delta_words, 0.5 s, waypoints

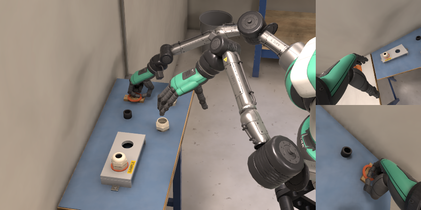R -102 1234 1646, 0 100 0, -100 0 8, 0, tips 18 35 106, 19 54 108, 6 43 72, -10 40 65, -21 39 58. L 47 898 1156, 0 100 0, 100 0 1, 96, tips 15 12 123, 21 -106 124, 4 -106 125, -13 -107 122, -28 -104 102. Camera 1243, -2 61 79, 100 3 0

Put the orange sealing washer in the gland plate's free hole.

R left 2 up 44 near 69 tipaway 0t500503498i501497498m500500494r500500495l500501496 L right 0
